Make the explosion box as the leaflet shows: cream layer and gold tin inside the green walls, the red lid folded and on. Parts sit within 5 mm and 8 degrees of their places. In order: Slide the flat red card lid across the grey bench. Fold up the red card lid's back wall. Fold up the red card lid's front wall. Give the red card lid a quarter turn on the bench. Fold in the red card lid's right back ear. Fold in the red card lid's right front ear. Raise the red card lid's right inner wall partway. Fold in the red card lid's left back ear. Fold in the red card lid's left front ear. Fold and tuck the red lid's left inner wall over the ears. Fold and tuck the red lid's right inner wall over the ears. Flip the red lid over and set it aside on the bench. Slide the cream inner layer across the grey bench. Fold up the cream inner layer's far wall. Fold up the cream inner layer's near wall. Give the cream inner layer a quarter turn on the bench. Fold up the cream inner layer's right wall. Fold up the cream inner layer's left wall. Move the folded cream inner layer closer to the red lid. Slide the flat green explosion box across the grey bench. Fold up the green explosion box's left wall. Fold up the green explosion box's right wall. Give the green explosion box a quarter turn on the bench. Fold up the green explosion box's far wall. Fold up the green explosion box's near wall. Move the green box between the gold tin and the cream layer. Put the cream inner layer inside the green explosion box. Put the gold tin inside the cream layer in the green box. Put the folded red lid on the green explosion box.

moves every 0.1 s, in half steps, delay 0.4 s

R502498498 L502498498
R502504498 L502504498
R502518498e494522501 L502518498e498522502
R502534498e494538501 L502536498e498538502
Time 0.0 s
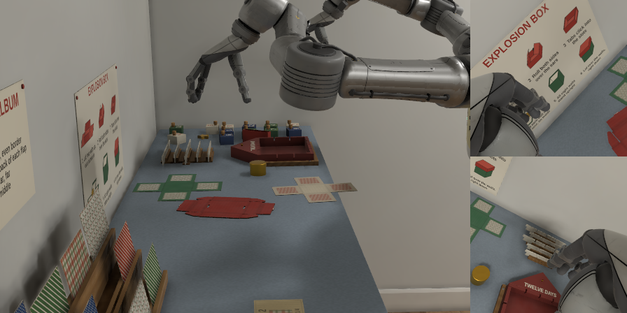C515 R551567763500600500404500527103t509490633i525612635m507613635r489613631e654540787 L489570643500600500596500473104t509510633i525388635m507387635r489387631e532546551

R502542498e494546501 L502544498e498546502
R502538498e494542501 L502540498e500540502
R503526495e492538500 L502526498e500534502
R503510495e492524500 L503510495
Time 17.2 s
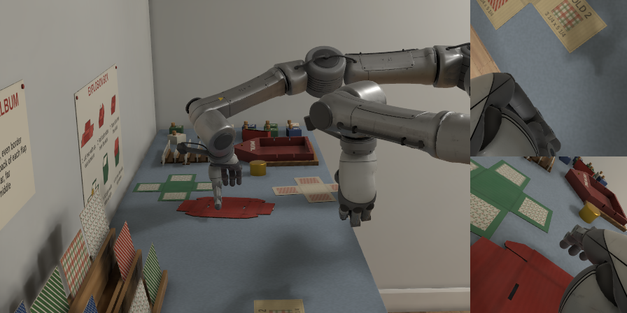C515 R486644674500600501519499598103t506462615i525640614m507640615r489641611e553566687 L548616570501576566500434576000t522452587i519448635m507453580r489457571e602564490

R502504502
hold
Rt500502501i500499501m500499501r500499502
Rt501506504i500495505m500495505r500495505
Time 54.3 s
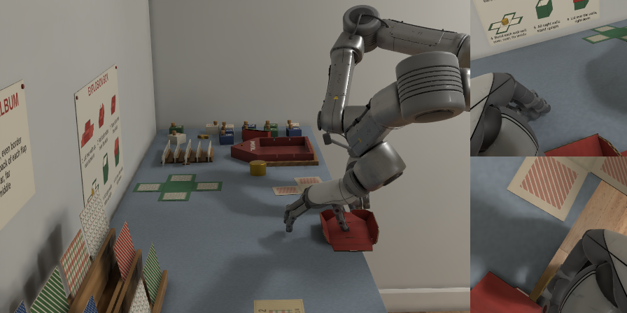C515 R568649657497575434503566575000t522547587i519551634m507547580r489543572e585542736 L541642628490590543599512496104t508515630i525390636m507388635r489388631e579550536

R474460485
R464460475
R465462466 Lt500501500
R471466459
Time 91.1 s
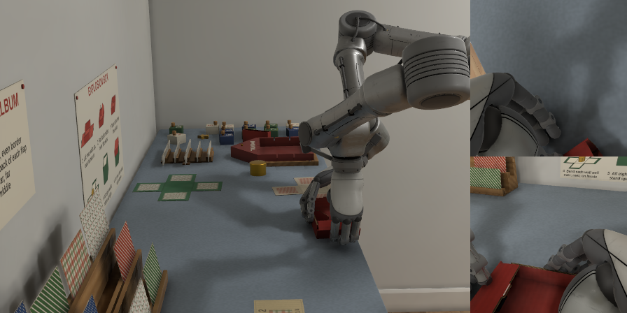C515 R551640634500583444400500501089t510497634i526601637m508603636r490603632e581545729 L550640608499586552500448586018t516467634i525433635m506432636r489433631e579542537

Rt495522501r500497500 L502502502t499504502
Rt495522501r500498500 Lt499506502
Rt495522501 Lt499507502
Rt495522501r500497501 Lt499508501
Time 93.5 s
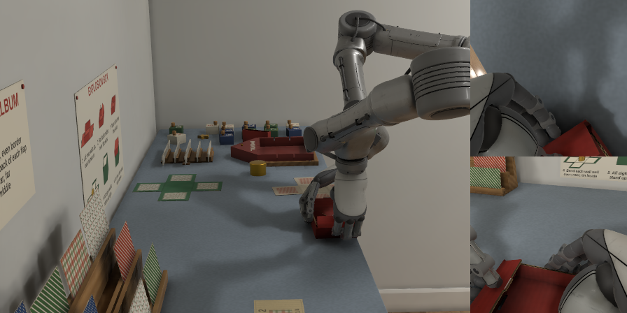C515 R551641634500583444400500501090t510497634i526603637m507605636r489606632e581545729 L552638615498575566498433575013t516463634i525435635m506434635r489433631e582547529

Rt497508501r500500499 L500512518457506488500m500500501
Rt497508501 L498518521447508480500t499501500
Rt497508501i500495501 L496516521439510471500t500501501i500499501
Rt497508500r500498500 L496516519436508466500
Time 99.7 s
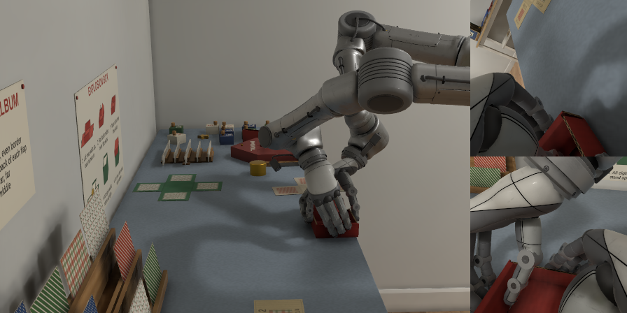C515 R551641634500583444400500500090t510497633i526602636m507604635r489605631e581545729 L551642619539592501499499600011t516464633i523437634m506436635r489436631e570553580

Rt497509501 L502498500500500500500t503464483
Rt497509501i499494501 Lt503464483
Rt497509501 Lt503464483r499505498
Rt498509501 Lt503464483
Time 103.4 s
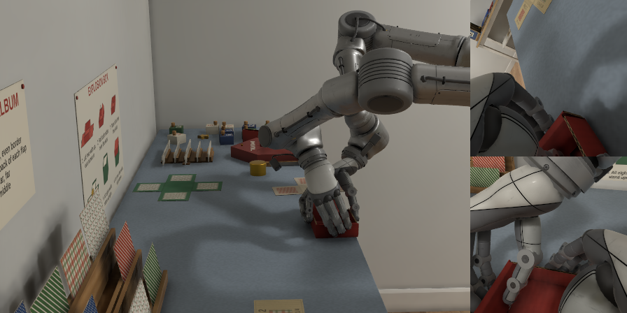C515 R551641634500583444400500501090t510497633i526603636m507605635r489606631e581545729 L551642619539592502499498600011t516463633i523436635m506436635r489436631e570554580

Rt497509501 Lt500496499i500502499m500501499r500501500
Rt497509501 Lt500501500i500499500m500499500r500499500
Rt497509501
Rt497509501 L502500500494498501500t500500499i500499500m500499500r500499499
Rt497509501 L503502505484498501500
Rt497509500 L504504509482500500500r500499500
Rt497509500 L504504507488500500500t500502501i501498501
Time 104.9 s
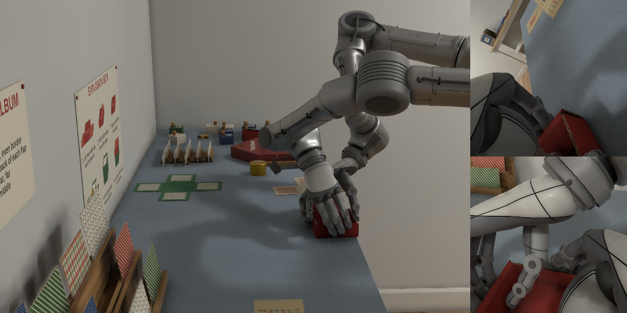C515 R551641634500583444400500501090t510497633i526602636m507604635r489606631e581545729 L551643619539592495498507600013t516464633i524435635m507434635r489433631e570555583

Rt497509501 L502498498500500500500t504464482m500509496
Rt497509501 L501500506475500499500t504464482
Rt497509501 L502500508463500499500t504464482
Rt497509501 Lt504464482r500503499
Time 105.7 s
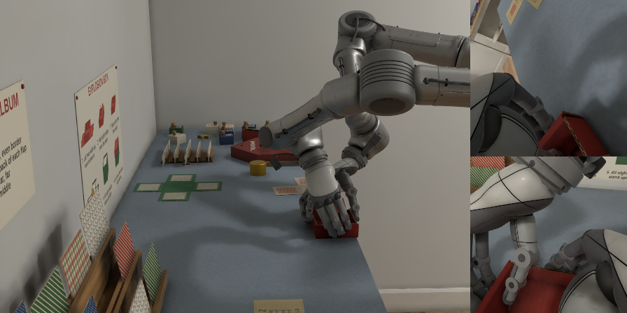C515 R551641634500583444400500501090t510497634i525603636m507605635r489606631e581545729 L551642619539592502499498600011t516463633i524436635m507436635r489435631e570554579

Rt497509500 Lt503466484
R502498502498500500500t497509500 Lt503466484
R503498504490500500500t497509501 Lt503466483
R501498506480498500500t497509501e517552554 Lt503466483
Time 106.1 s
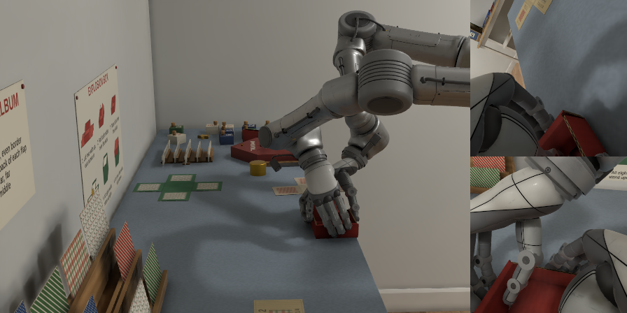C515 R551641634500583444400500501090t510497634i525603636m507605635r489606631e581545729 L551642618539592501498499600011t516463633i524436635m506436635r489435631e570554580

R502498510472496502500t497509501e529580576 Lt503466483
R502498512470498502500t497509501e536586578 Lt501478491i499512495m500507497r500503499
R502498512474498501500t497509501i500494501e535574564 L502502498t500496499i500502499m500501499r500501500
R502498508482498500500t497509501 L502500498492500502500t500501500i500499500m500499500r500499500
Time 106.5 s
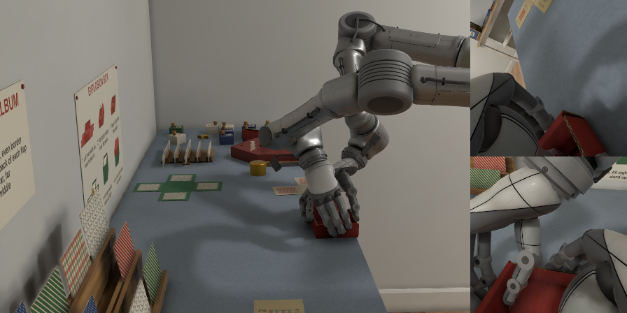C515 R551640634500580440400500501090t510497634i525603636m507605635r489606631e582550734 L551642618539592501498499600011t516463633i524436635m506436635r489435631e570554580

Rt497509500 L503500504476500505500
R502496502496500501500t497509500i500493501 L502498508461500508500t500499499i500499500m500498500r500498500e513504595
Rt497509500 L502498512455502511500t500499499i500499500e518508611
Rt497509501 L504496509462504512500i500499500r500499500
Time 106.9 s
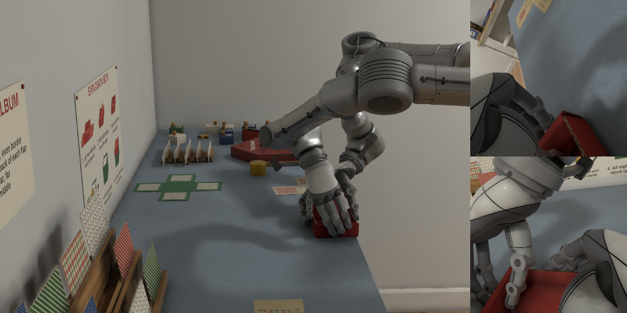C515 R551640635501568426400500498090t510498634i525603636m507605635r489606631e588564747 L551642619539592501498500600013t516465633i525436635m507435635r489435631e570554581

Rt497509501 L505498503477502509500t500500501m500501500r500501500
Rt497509501 Lt501490499i500505499m500504499r500503499
Rt497509501 L501500494t500492499i500504499m500503499
Rt497509501 Lt500494499i500502500
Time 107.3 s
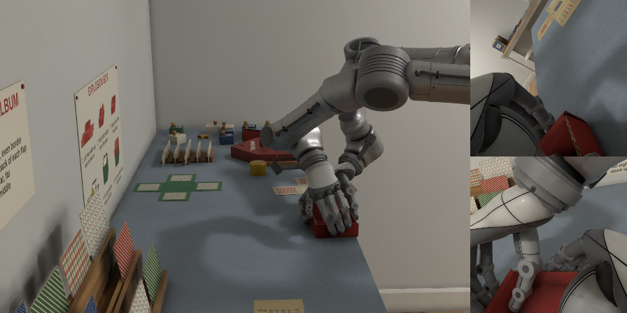C515 R551640636501566425400500499090t510498633i525603636m507605635r489606631e589565748 L551642620534591477498525597018t516467633i524434635m507433635r489432632e572555598

Rt497509501i500494501 L501500494t500494498i500502499
Rt497509500 L503500493t500493498r500502499
Rt497509500 L502498491t500493498
Rt497509500 Lt501493499i499500500m500501500r500501500
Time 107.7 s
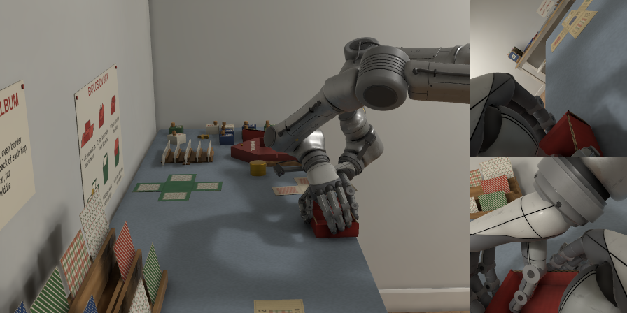C515 R551640636501566425400500498090t510498634i525603636m507605635r489606631e589565748 L551642619531591471498531595017t516467634i525435635m507433635r489432632e573555600

Rt497509501i499493501
Rt497509501
Rt497509501 Lt501493498i500501500
Rt497509500 Lt501493498
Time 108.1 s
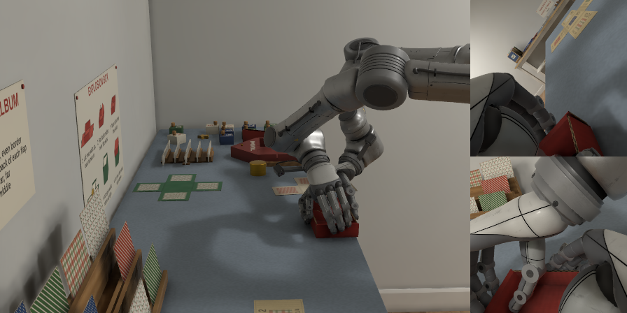C515 R551640635501566424400500498090t510498633i526603636m507605635r489606631e589565748 L551641619531591471498531595017t516468634i525436634m507434635r489433631e573555599

R500498502t497509500 Lt501493498
Rt497509500
Rt497509501
Rt497509501
Rt497509501
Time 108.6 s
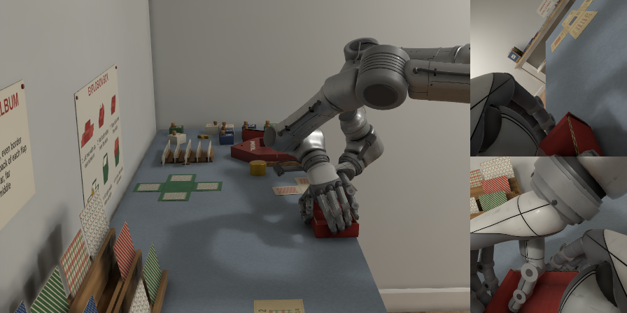C515 R551640635501566424400500498090t510498633i526603636m507605635r489606631e589565748 L551641619531591471498531595018t515468634i524435635m507434635r489433631e573555599

Rt497509501 L503498495
Rt497509501
Rt497509501 Lt501492498
Rt497509500
Rt497509500
Rt497509500
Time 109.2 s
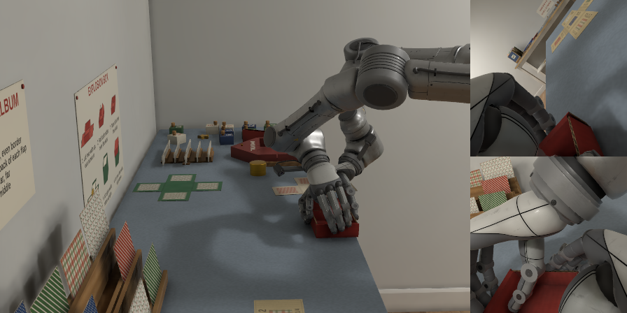C515 R551640635501565424400500498090t510497633i526603636m507605636r489606631e589565748 L551641619531591471498531595017t515468634i524436635m507434635r489433631e573555599

Rt497509501
Rt497509501
R502498498t497509501
Rt497509501
R502498500t497509501
Rt497509501
R502498498t497509500
Rt497509500
Rt497509500 Lt501492498m500503499
R502498500t497509501 Lt501491498i500502500
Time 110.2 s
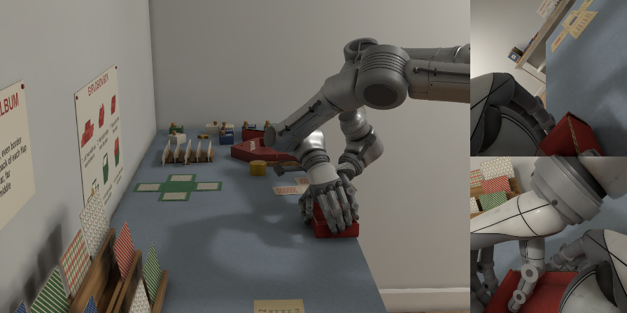C515 R551640635501566424400500498090t510497634i526603636m507605635r489606631e589565747 L551641619531591471498531595017t516468634i524435635m507434635r489433631e573555599

Rt498507501i500495500 Lt501490497i500503499
Rt499503500i500498500m500499500 Lt502488497i500504499m499504498
Rt500500499i500501500m500501500r500501500 Lt502487497i500505499
Rt500499500 L502498498504500499500t502487497m499505498r500502500
Ri500501500m500501500r500502500 L502498498506500501500t502486496i499506498m500505498
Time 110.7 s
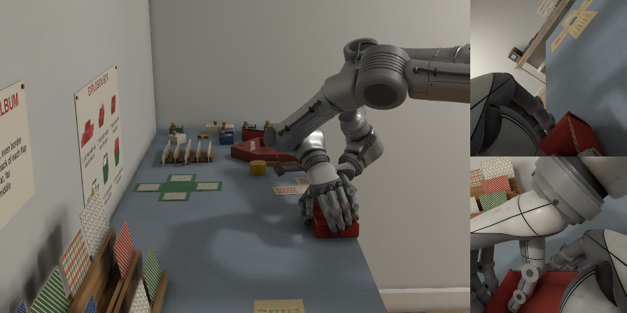C515 R551640635501566425400500498090t510497633i526602636m507605635r489606631e589565747 L551641618531591471498531595016t516467634i524435635m507434635r489433632e573555599

Rt500499500m500501500 L501498496508500500500t502485496i499507498m500506498r500503499
Rt500498500i500502501m500503500r500503500 L501498496508500500500t502484495i499508497m500507497
Rt499494500i500506500m500506500r500506500 L504498497506500501500t502483495i499509497r500503499
Rt499490498i499511496m500509498r500508498 Lt502482494m500507497
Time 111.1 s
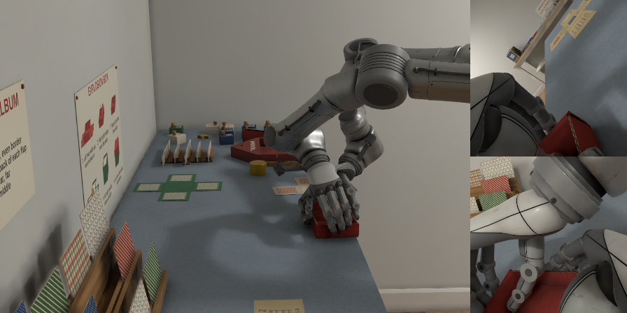C515 R551640635501566425400500498093t510496633i526604636m507606635r489607631e589565747 L551641619531591473498529596015t516465634i525436635m506434635r489433632e572554598

Rt499494499i499508497m499506499r500505499 L502498498t502481493i498510496m500508497
Rt500499499i499505498 Lt502480493i498511496
Ri500500501 Lt502479493r500503499
Rt500501500 Lt502479492i499512495m499509496
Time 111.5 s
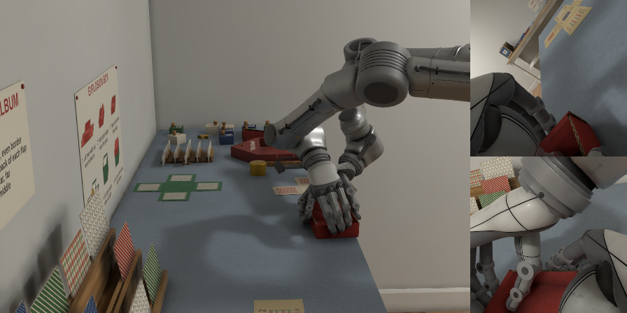C515 R551640635501566425400500498103t509489633i526610635m507612635r489613631e589565747 L551641618531592477498524597013t516464633i525436635m507435635r489434631e572552595

Lt502477491i499513495
R503498495 L503500495t502476491i498513495
Lt502476491i498514495
Lt503475490m500510496
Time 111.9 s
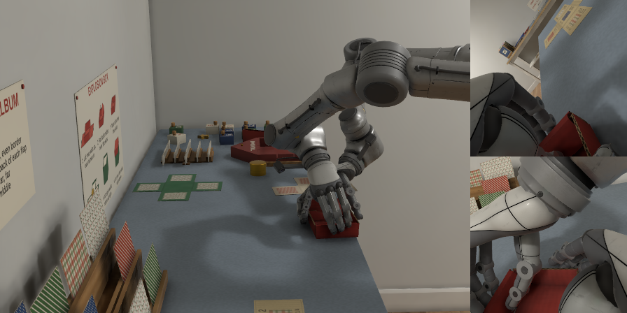C515 R551640635501566425400500498103t509488632i525615634m506615634r489615630e589565747 L551641618531592477498524597012t516464633i525436635m507435635r489434631e572553595

Lt503474489i498515494r500503499
Lt503473489i497516494
Lt503472488i497517493m499512495r500504499
Lt503471488i497517493
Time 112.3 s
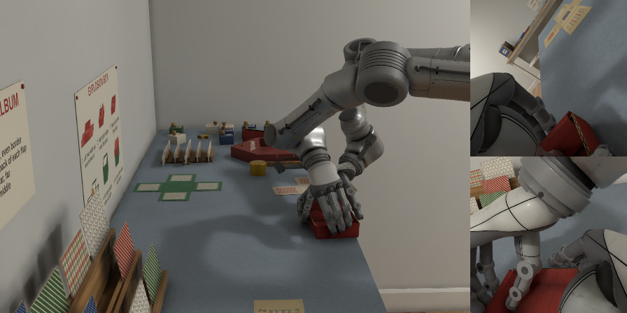C515 R551640635501566425400500498103t509488632i525614634m506615634r489615630e589565747 L551641618531592477498524597012t516463633i525436635m507435635r489434631e572552595

Lt503471487i497517493m499511495
Lt503472487i497517493m499510496r500503499
Lt502477490i498514494m499509496r500502499
L502500500t501477490
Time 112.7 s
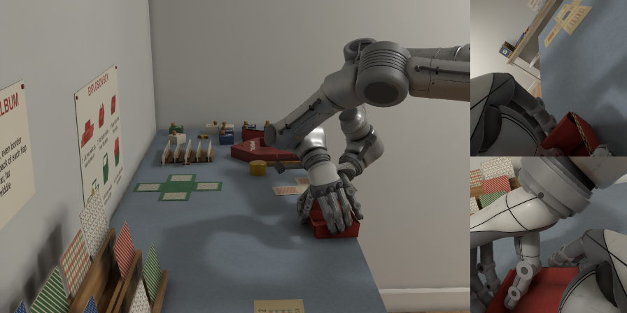C515 R551640635501566425400500498103t509488632i525614634m506615634r489615630e589565747 L551641618531592477498525597004t517459632i525440634m507439634r489437631e572553595

L502502500498500498500t501476490m500508497r500501500
L502504500494500499500t501476490
L502506500492500500500t501475489i497515494m500508496
Lt502471486i497517492m499510495r500503499
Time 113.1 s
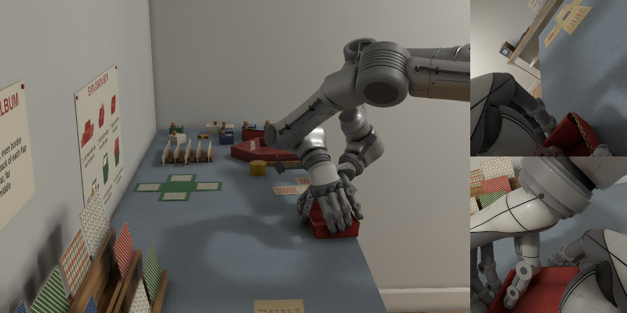C515 R551640635501566425400500498103t509488632i525614634m506615634r489615630e589565747 L551641618531592477498525597004t517460633i525440634m506439634r489438630e572553595

L502508498498500500500t503468484i496519492m499511495r500504499
Lt503467483i496520491
Lt502467483m500512494
Lt502467483i502521490r500505498
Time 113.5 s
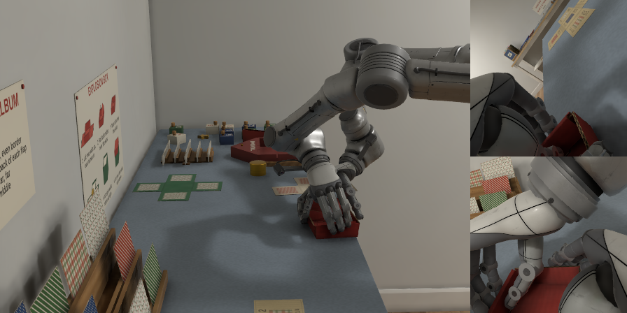C515 R551640635501566425400500498103t509488632i525614634m506615634r489615630e589565747 L551641618532591473498529596004t517459632i525439634m506439635r489437631e572554598

Lt502468483
R500498500502500500500t500502501i500497501m500498501r500498501 Lt501470486i504518492m500510496
R500498502508500500500i500498501m500499500r500495501e495494495 Lt499477490i505514494m500508497r500503499
R499500504514500499500t500506501i499495501m500497500r500494501e494486491 Lt498482493i504512496m500506498r500502499
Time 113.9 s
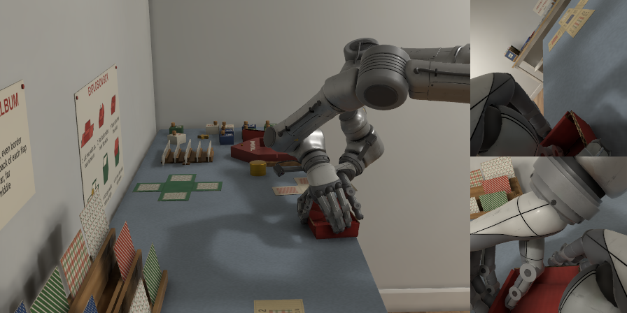C515 R551640635501566425400500498103t509488632i525615634m506615634r489615630e589565747 L551642618532591473499529596003t517459632i518440634m506439634r489438631e572555598

R500500502510500500500t500510502i499494502m500497500r500499500 Lt497486495i500509497
Rt500510502i499493502r500497501 L501506496502498500500t496488496i499507497r500501500
Rt500499500i499499500r500501500 L501504496504500501500t496490496i499507497m500506497
Rt499496499 L501504496504500501500t496491497m500505498r500501500
Rt499494499i499501500 L501504496t495491497i499506498
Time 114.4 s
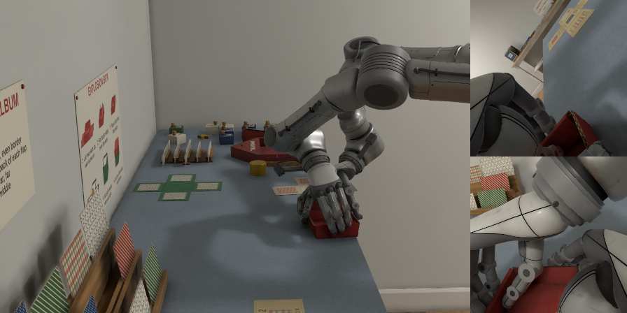C515 R550640636501570429400500498102t509493634i525612635m506612635r489611631e588563746 L551642618532591473498529596004t517459632i525439635m506438635r489437631e572555598

L501504496502500500500t495492497i499505498m500504498
Rt500499500 Lt495492497
Lt495492498
Lt495492498i500504499m500503499
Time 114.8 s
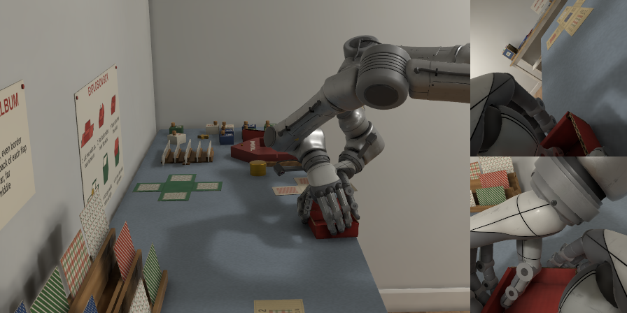C515 R551640636501570429400500498102t509493634i525611635m506612635r489612631e588563746 L551642618531592475498527596005t517460633i525439635m506439635r488437631e572554597

L502504498t495493498
Lt495492498
Lt495493498
L502498498t495493498
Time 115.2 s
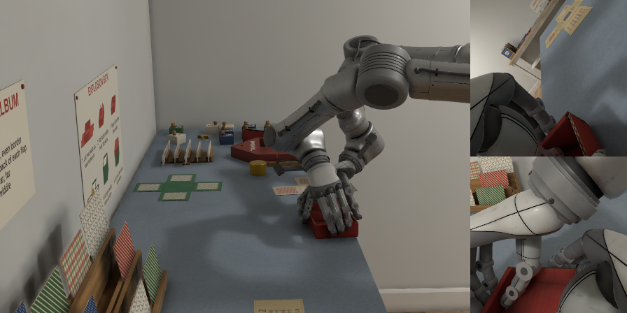C515 R551640636501570429400500498103t509491633i524612635m506611635r489612631e588563746 L551642618532592476498526597006t517461633i524439635m507439635r488437631e572554596

Lt495493498
Lt495492497i499505498m500504498
R502498500 Lt495492497
Lt495492497
Lt497495498i499503499m500503499
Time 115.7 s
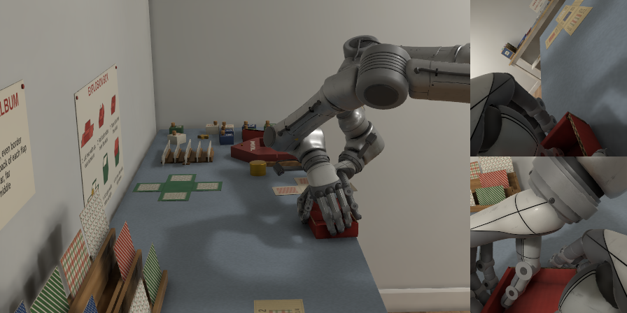C515 R550640636501570429400500498103t509491633i524612635m506611635r489612631e588563746 L550642618532592476498526597006t517461633i525439635m507438635r488437631e572554596

Lt499499500i500501500m500501500r500501500
Lt500501500i500499500m500499500r500499500
hold
Lt500501500i500499500m500499500r500498500
Lt500501500i500499500m500499500
Lt499503500i500496500m500496500r500496500
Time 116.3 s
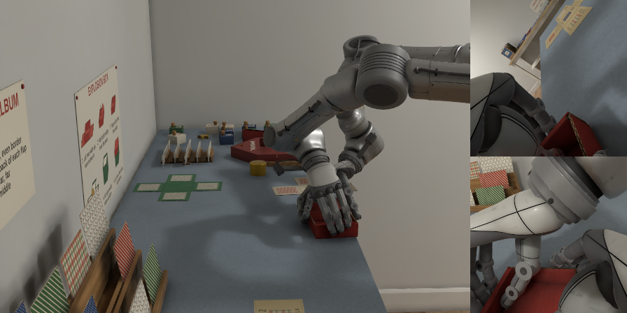C515 R550640636501570429400500498103t509491633i524612635m506611635r489612631e588563746 L550642618532592476498526597008t517462633i525438635m507438635r488437631e572554596

Lt499506500i500493500m500493500r500495500
Lt499506501r500495500
Lt499503501
L502498498504500501500m499499500
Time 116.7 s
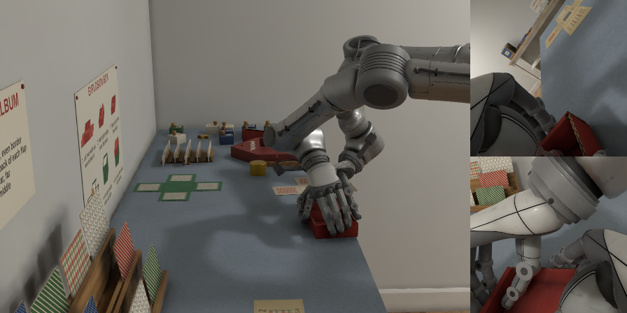C515 R550640636501570429400500498103t509491633i524612635m506611635r489612631e588563746 L550642618532592476498526597010t516463633i525437635m507437635r488435631e572554596

L503492493515500505500
L502486489529502511500
L504476487541502520500
L507472486544500526500
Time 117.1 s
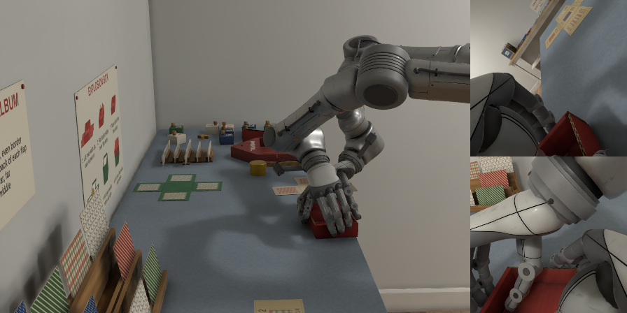C515 R550640636501570429400500498103t509491633i524612635m506611635r489612631e588563746 L550642618532592476498526597022t515469634i525430635m507430635r488429631e572554596

L509466486537500529500
L507468482526498527500
L504480477515498524500
L503492473507498517500
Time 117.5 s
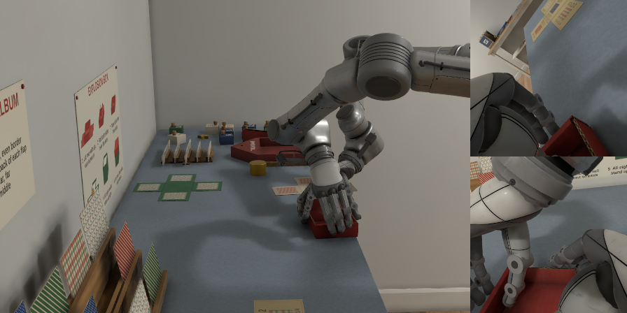C515 R550640636501570429400500498103t509491633i524612635m506611635r489612631e588563746 L550639617521598497498504600022t515469634i525430635m506430635r488429631e572542579

L502498481504498509500
hold
hold
hold
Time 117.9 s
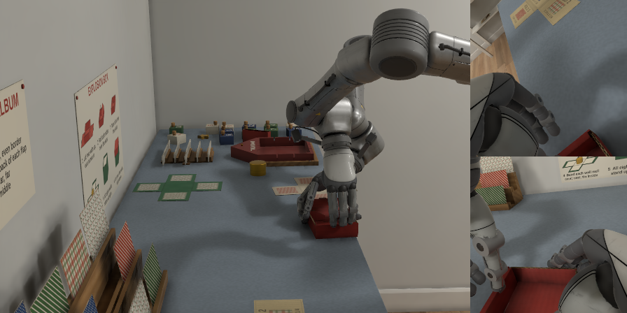C515 R550640636501570429400500498103t509491633i524612635m506611635r489612631e588563746 L551635614501599514499486599022t515469634i525430635m506430635r488429631e574534567

R498498498502494500500t500498499i500502499m500503500r500503499 L504506499498494500500
R495498497502488500500t499495497i500505497m500505498r500505498e497488495 L504512499498488500500
R495498497m500505498 L502514498
R500496498 L502510498
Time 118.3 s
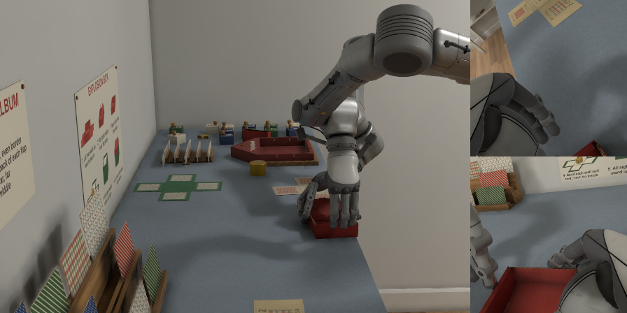C515 R550640636501570429400500498103t509491633i524612635m506611635r489612631e588563746 L550634613500599514498486599022t515469634i525430635m506430635r488429631e574533566

R501484496508500500500i500501500e494482489 L502506498
R501470494516500501500e487452474 L502504498
R498456492521498502500 L502498498
R498448498523502502500 L502488498t500502500i500498500m500498500r500498500
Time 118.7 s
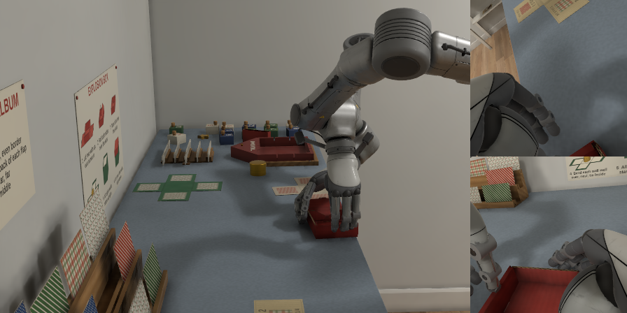C515 R549640636505571430400500493103t508487631i524616633m506616633r489617629e588561746 L551637613499599514493486599023t515469634i525430635m506430635r488429631e574535567

R495446525527522501500 L502470498t499506500i500494500m500495500r500495500
R494448552528542498500t500500501i500498501m500499501r500499501 L502456500500502502500t499509499i500491500m500491500r500492500
R498466549519542494500t500504502i500494502m500495502r500495502e505452485 L503466505502516510500t498510500i500489500m500490500r500490500
R500486531510534488500t501507503i500491502m500492502r500492502 L504484509502534518500t498511500i500489500m500489500r500489500
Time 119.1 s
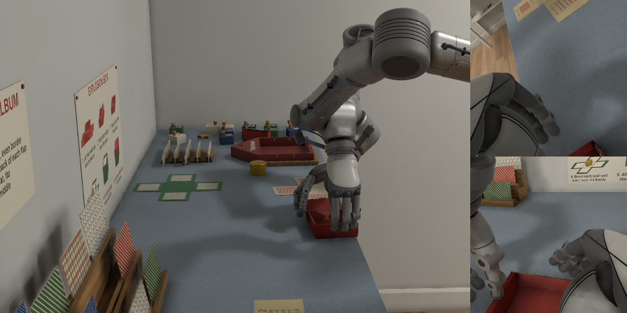C515 R549633635504580440400500494103t508486630i524616633m506617633r489617629e586548740 L550636613499599514493486599023t515469634i525430635m506430635r488429631e574535567

R502500500500500500500t501510502i500489501m500489501r500490501 L502500500500500500500t498511500i500489500m500489500r500489500
R500500490t502510502i500491501m500489501r500489500 Lt498511500i500489500m500489500r500489500
R501502494i501492500m500489500r500489500 L499502496t498511500i500489500m500489500r500489500
Ri501491500m500490500r500489500 Lt498511500i500489500m500489500r500488500
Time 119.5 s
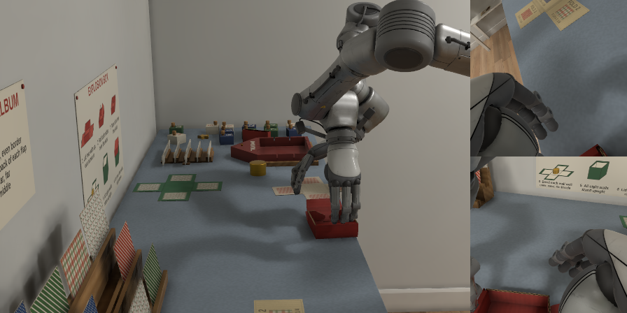C515 R548626644493587451402502518103t508487632i524612634m506614634r489614630e587538738 L551630613496599515501485599042t514478634i525420635m506420635r488420631e576529566

Rt501503500i500490500m500489500r500489500 Lt498511499i500489500m500488500r500488500
Rt501506500i500489500m500489500r500489500 Lt498511499i500489500m500488500r500489500
Rt501509500i500489500m500489500r500489500 Lt498511500i500493501m500489500r500490500
Rt502510500i500489500m500489500r500489500 Lt498511499i500489499m500489499r500490499
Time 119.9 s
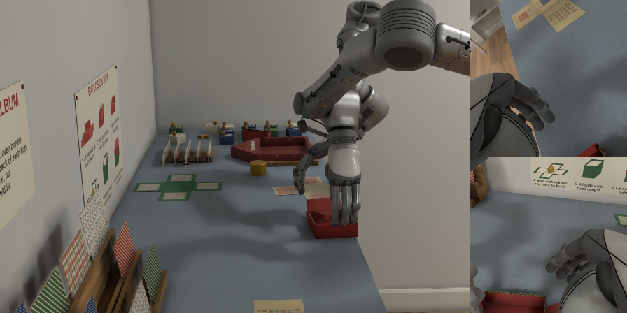C515 R547626643494586450401502515085t510498634i525600635m506600635r489600631e587539738 L550631613497599514497486599070t512492634i525406635m506406635r488406631e575531566

Rt502510500i500489500m500489500r500489500 Lt499509498i500491498m500491499r500491498
Rt502510500i500489500m500489500r500489500 Lm500494499
Rt502511500i500489500m500489500r500489500 Lm500497499
Rt502511500i500489500m500489500r500490500 Lt500501499
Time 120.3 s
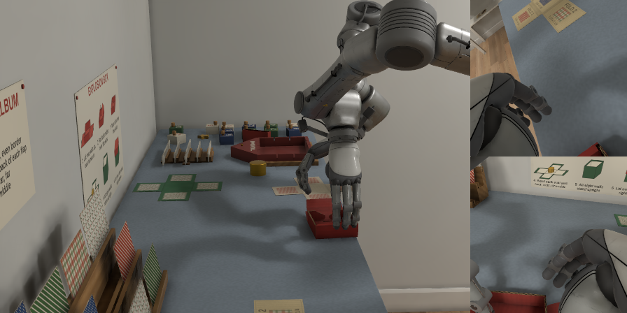C515 R547626643494586450401502515061t511507634i525585635m506585635r489585631e587539738 L550630613497599514497486599101t509508634i525391636m506390635r488390631e575531566

Rt502511500i500495500m500495500r500495500
Rt502511500i500496500m500496500r500496500
Rt502511500
Rt500502499i500496499m500497499
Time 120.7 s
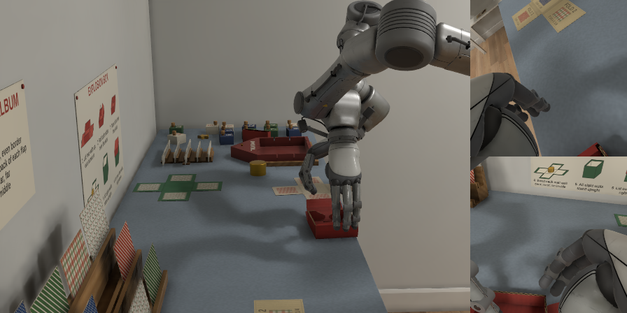C515 R547626643494586450401501515038t513518634i525573635m506573635r489573631e587539738 L551630613497599514497486599104t508513632i525389635m506384634r488384630e575531566

Rt500499500i500499500m500499500r499500500
R501496514500502502500t500501500 L503496495501510506500
R500494541501506504500t500502500 L505492493501526516500
R500494563503510504500t501507499i499497499m500498499 L506486491502542528500
